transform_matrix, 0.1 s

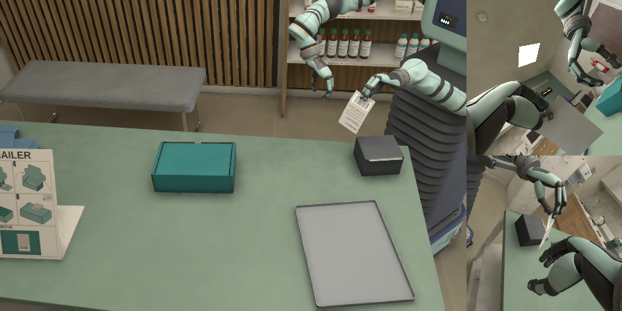R 550 -125 187, 5 -1 -100, -4 100 -1, 34, tips 12 16 105, 18 63 105, 3 63 105. L 490 2 206, 83 0 -56, -56 0 -83, 0, tips 13 -39 102, 17 -45 104, 3 -45 104. Base. Camera 1415 699 967, -40 -63 -67, -82 56 -4
right matrix: -0.998 -0.044 0.051 0.550 -0.045 0.999 -0.012 -0.125 -0.051 -0.015 -0.999 0.187; gripper: 0.034; thumb: 0.012 0.016 0.105; index: 0.018 0.063 0.105; middle: 0.003 0.063 0.105
left matrix: -0.004 -0.560 0.829 0.490 -1.000 0.004 -0.003 0.002 -0.002 -0.829 -0.560 0.206; gripper: 0.000; thumb: 0.013 -0.039 0.102; index: 0.017 -0.045 0.104; middle: 0.003 -0.045 0.104
base: 0.000 0.000 0.000

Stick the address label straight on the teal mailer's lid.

right matrix: -0.998 -0.044 0.051 0.551 -0.045 0.999 -0.013 -0.125 -0.050 -0.015 -0.999 0.186; thumb: 0.012 0.016 0.104
left matrix: -0.004 -0.559 0.829 0.491 -1.000 0.004 -0.002 0.002 -0.002 -0.829 -0.559 0.206; thumb: 0.018 -0.063 0.088; index: 0.016 -0.023 0.091; middle: 0.004 -0.035 0.098
base: 0.014 -0.032 0.034
